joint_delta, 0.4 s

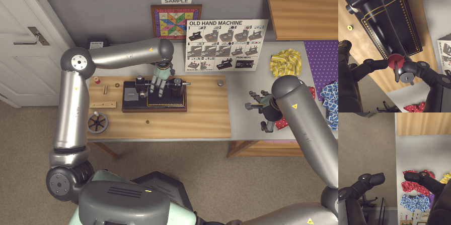R joints 141 33 -133 95 -77 40 114, 544 -269 379, 0 0 -100, 89 45 0, 30, tips 0 -25 129, 23 102 129, 0 23 131, -23 103 129. L joints 117 21 -124 83 -69 25 -36, 616 172 233, 3 2 -100, 99 -10 3, 23, tips 0 23 129, 23 -79 145, 0 -18 130, -23 -78 145. Torso joints 762. Base. Camera 154 -66 1199, 31 14 -94, 40 -92 -1

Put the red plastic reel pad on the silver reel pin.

R500500500500500500500501t500500500i500501500m500500500r500500500 L491502500504506490504485t500494497i500500500m500509496r500500500 B500500500
